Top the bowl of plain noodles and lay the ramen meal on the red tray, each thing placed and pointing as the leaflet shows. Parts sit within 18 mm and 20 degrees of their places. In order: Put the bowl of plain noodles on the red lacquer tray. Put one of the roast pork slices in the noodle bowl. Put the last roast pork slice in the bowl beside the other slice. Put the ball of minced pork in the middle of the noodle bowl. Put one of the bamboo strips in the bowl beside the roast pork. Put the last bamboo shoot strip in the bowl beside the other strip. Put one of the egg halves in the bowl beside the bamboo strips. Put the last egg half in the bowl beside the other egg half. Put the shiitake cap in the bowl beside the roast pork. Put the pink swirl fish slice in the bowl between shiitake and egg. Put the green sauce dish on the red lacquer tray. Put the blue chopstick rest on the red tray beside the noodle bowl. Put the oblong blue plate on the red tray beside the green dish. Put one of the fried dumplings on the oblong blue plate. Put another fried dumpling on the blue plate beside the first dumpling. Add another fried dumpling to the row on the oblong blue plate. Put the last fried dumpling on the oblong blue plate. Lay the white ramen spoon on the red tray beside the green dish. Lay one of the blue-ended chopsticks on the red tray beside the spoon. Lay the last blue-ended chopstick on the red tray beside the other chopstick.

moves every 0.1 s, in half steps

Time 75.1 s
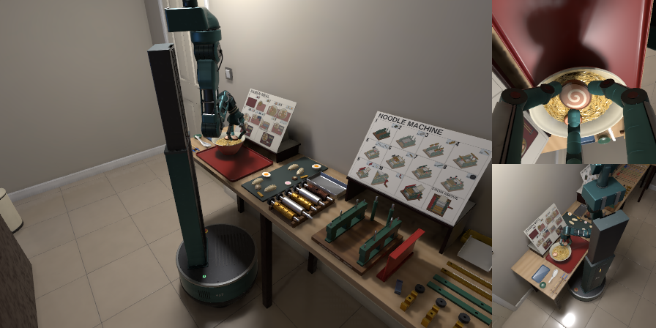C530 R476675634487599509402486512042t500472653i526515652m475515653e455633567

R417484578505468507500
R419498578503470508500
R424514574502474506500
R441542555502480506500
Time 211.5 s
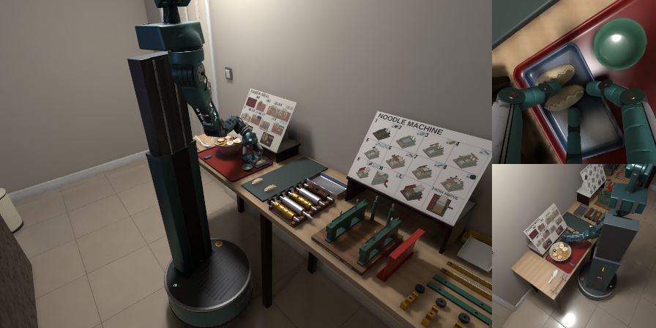C530 R505702610521594473411530535041t500470652i524514652m475514652e458635572

R498474501i504503501
R497448497503500501500t500498500i506504501m498501500
R506446462505500502500i502501500
R516460420506502506500t500497500i501501500m497502500
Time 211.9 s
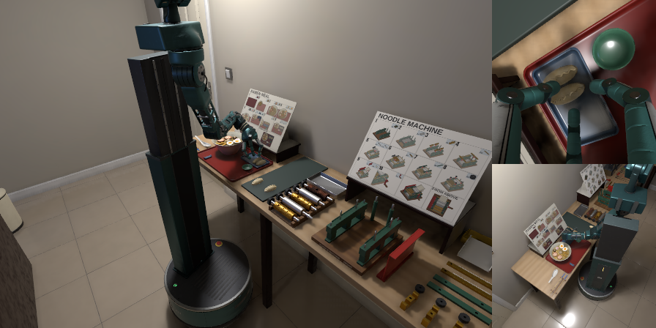C530 R506694607520595475411528536047t500469652i529517653m474515652e457638566

R522476395509502507500
R524488388512502509500t500498500m498501500
R525494385512504509500
R524496388512504509500
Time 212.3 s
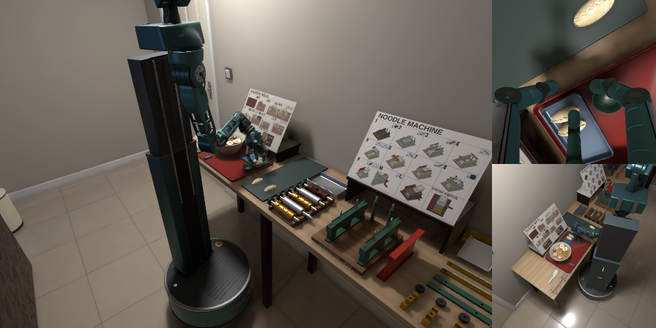C530 R510691584513598483410519539050t500467652i529517653m471517653e453645545

R522496390514502510500
R522496390514502510500
R524496389512502509500
R524496389511502507500
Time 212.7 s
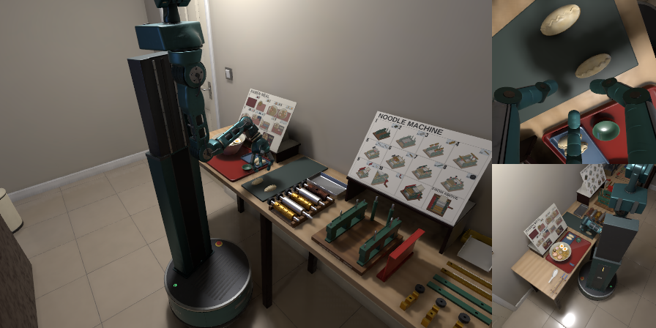C530 R515690561505600493410508542050t500467652i529517653m471517653e446646532

R522496395509502507500
R521496403508502506500
R517498422505502502500
R511498443503502501500
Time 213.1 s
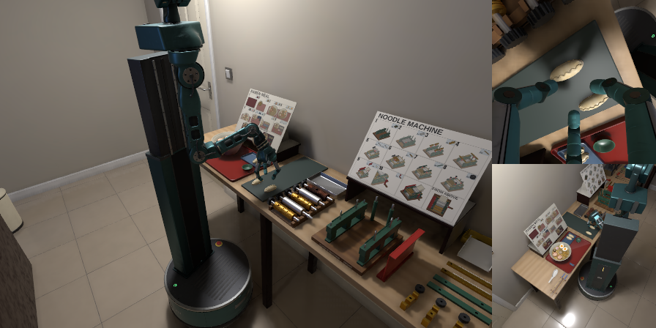C530 R519689541501600500410500544050t500467652i529517653m471517653e441646530

R506500470
R502500489
hold
hold
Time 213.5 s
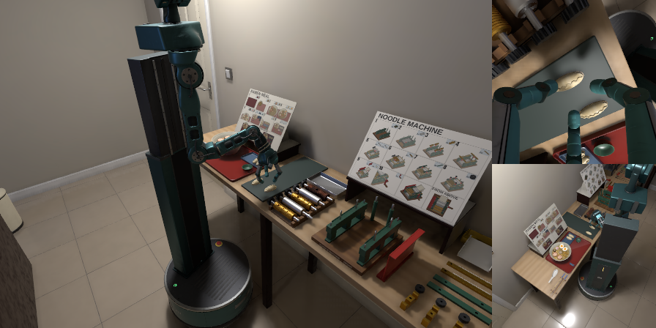C530 R520689537500600501410500544050t500467652i529517653m471517653e441646530

R501524502500502500500
R501550502500504500500
R500558500
R500554500500502500500
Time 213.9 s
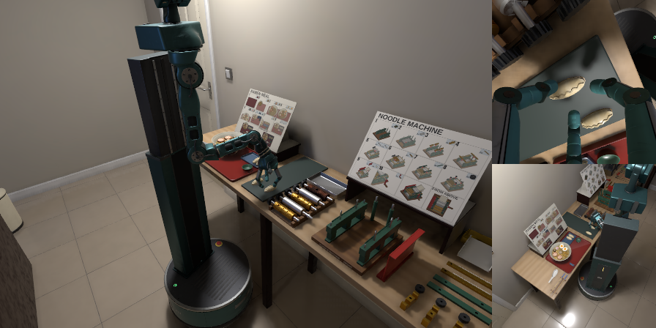C530 R520697537500600500411500546050t500467652i529517653m471517653e440646530

R500542500
R500526500
R500512500
hold
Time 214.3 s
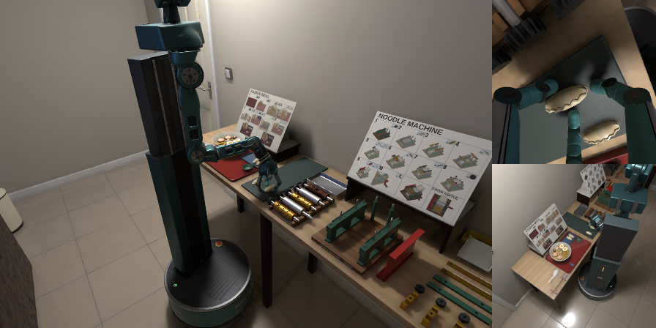C530 R520704537500600500411500546050t500467652i529517653m471517653e440646530

hold
Rt500502500i497498500m503499500
Rt500504500i495497500m504497500
Rt500504500
Rt500504500i495497500m504497500
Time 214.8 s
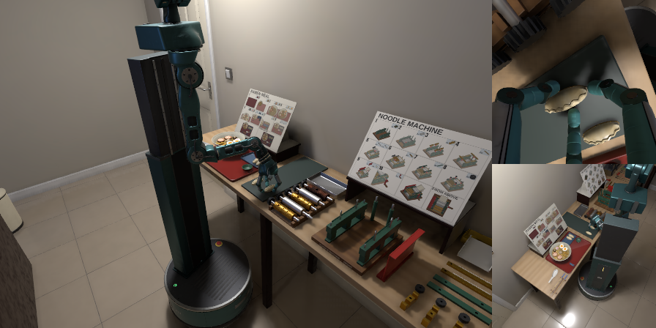C530 R520704537500600500411500546043t500470652i525514653m474515653e440646530

Rt500504500i495497500m504497500
Rt500504500i495497500m504497500
Rt500504500i495497500m504497500
Rt500504500i495497500m504497500
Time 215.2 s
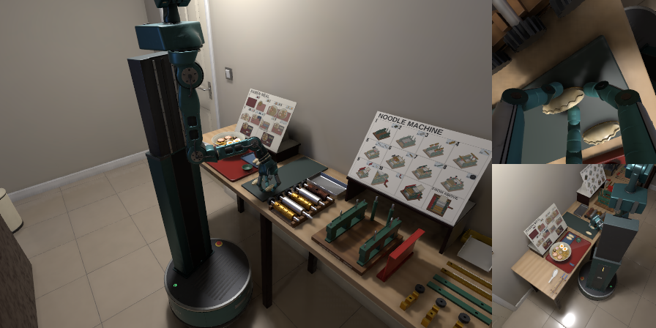C530 R520704537500600500411500546032t500474652i520512653m479512653e440646530

Rt500499500i499499499m501499499
Rt500503499i495497498m505497498
hold
Rt500505498
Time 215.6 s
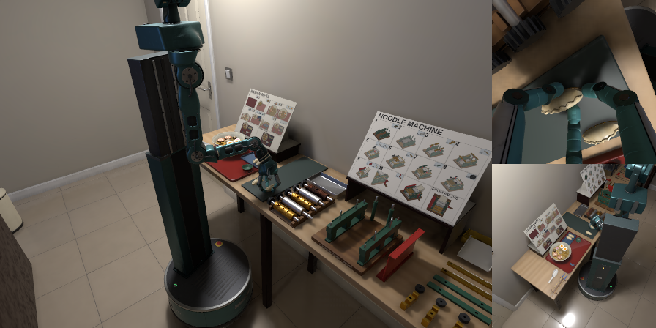C530 R520704537500600500411500546029t500475652i518510652m480511652e440646530

Rt500504499
hold
hold
R498476507m503497499
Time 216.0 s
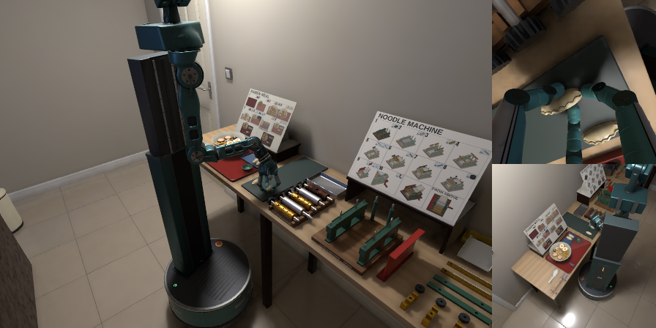C530 R520704537500600500411500546027t500476652i517510652m481511652e440646530

R498454518497500499500m503497499
R489452546495498498500m503497499
R480462575494498496500m503497498
R476478593492498494500m503497498
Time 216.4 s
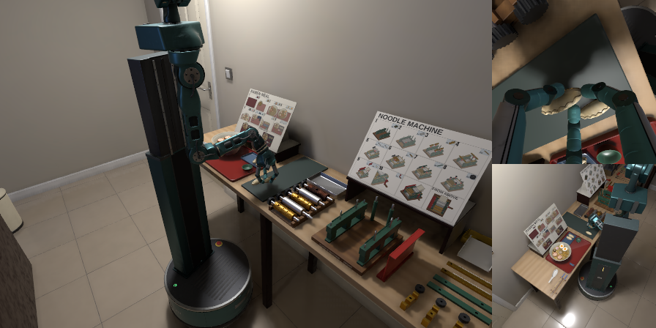C530 R518695546502600497411503545027t500476652i517510652m481511652e441646530

R474492600490498495500
R475500602490498495500i498498499m503497499
R474502600489496493500i498498499m503497499
R474502600489496493500i498498499m503497499
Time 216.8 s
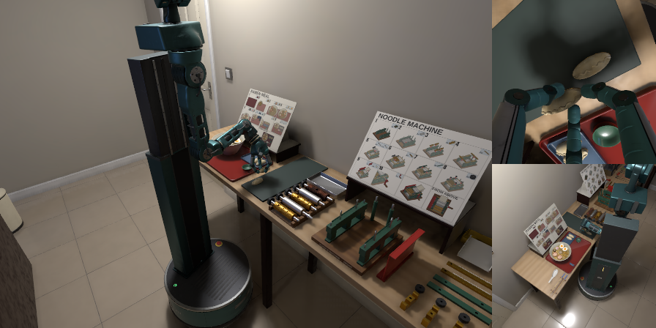C530 R513694565507599490411511544027t500476652i517510652m481511652e447646534

R474500600489496493500i498498499m503497499
R474500600489498493500i498498499m503497499
R474500600489498493500i498498499m502497499
R474502600491496493500i498498499m502497499
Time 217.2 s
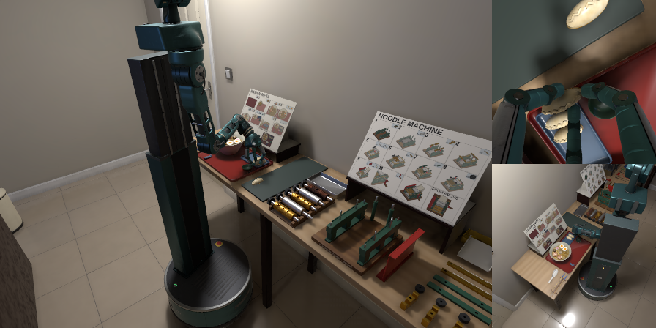C530 R507694589514597480411521540027t500476652i517510652m481511652e453644549

R474502599491496493500i498498499m502496498
R474504599492498494500t500503498i498498499m503496498
R475508596492498496500i498498499m502496498
R480520580495498498500i498498499m502497499
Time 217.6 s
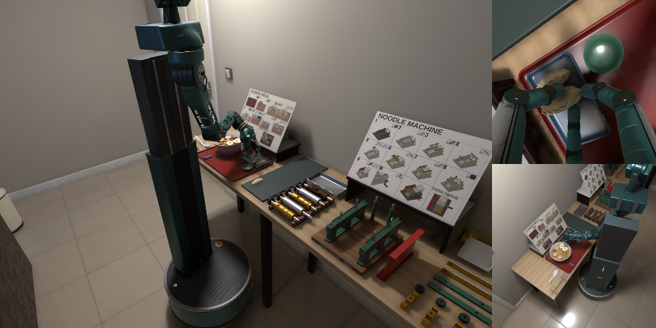C530 R502695610520594474411528536026t500477652i517510652m482511652e456637569

R485530559t500503499i498498499m502497499
R491534529500500500500i498498499m502496499
R496530508i499498499m502497499
R499518498t500501500i500499500m501499500
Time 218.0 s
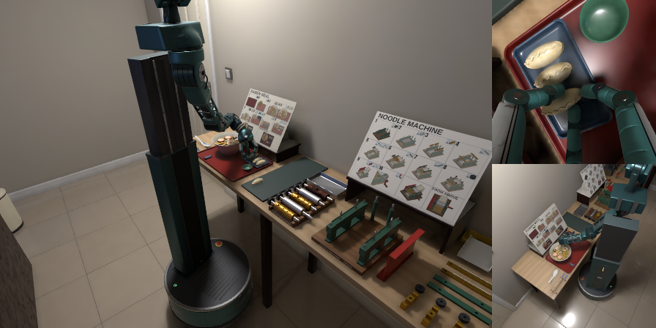C530 R500702618520594472411530535026t500477651i517510652m481511652e457630580

Rt500499500i501500500m499500500
Rt500498500i501501500m499501500
Rt500498500i502501500m498501500
Rt500497500i503502500m497502500
